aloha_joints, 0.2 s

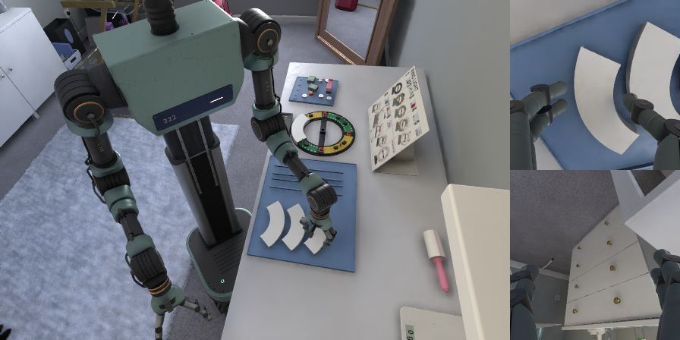R joints -13 10 101 9 -54 -88, 470 -290 137, 55 0 -83, 0 100 0, 126, tips 0 -75 146, 12 74 147, -12 74 147. L joints -1 0 85 0 -84 26, 405 237 69, 0 0 -100, -90 -44 0, 63, tips 0 40 145, 12 -39 147, -12 -40 147. Torso joints 880. Base. Camera 813 -158 1121, -58 26 -77, 50 86 -8
[-0.023, -0.003, 1.485, -0.005, -1.458, 0.453, 0.50, 0.000, 0.040, 0.145, 0.012, -0.039, 0.147, -0.012, -0.040, 0.147, -0.235, 0.182, 1.766, 0.152, -0.943, -1.529, 1.00, 0.000, -0.075, 0.146, 0.012, 0.074, 0.147, -0.012, 0.074, 0.147, 0.880, 0.000, 0.000, 0.000]

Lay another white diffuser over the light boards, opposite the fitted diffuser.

[-0.006, 0.002, 1.402, 0.000, -1.392, 0.452, 0.50, 0.000, 0.041, 0.145, 0.012, -0.040, 0.147, -0.012, -0.040, 0.147, -0.235, 0.182, 1.765, 0.152, -0.943, -1.529, 1.00, 0.000, -0.075, 0.146, 0.012, 0.074, 0.147, -0.012, 0.074, 0.147, 0.880, 0.000, 0.000, 0.000]
